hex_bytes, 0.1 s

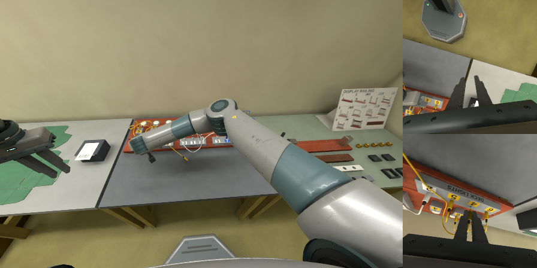R -313 592 509, -30 68 67, -91 1 -41, 10. L -484 422 223, 0 100 0, -87 0 -49, 26. Base. Camera 683, 0 73 69, 100 0 0

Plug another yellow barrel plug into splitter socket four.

800800800800800800FFF800800800800800800CBB800800800
